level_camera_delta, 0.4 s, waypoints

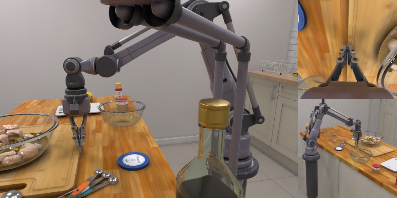R -221 306 661, -1 100 -1, -98 -1 -21, 1. Camera 352, 0 25 97, 100 0 0

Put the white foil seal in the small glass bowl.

R501484502500500500499
